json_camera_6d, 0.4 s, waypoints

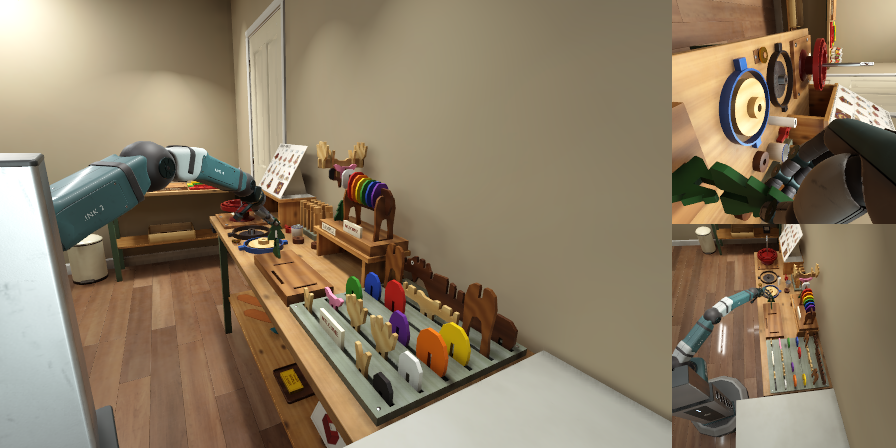R -226 -6 1178, 59 63 50, -47 -23 85, 5, tips 15 36 124, 24 55 125, 7 55 125. Base. Camera 1254, 3 -96 -26
{"arm": {"position": [-0.226, -0.006, 1.178], "rotation": [-0.651, 0.742, -0.161, -0.473, -0.230, 0.851], "gripper": 0.005, "thumb": [0.015, 0.036, 0.124], "index": [0.024, 0.055, 0.125], "middle": [0.007, 0.055, 0.125]}, "base": [0.000, 0.000, 0.000]}

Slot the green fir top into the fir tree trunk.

{"arm": {"position": [-0.226, 0.013, 1.183], "rotation": [-0.651, 0.742, -0.161, -0.473, -0.230, 0.851], "gripper": 0.000, "thumb": [0.016, 0.045, 0.121], "index": [0.023, 0.051, 0.124], "middle": [0.006, 0.050, 0.123]}, "base": [0.000, 0.000, 0.000]}
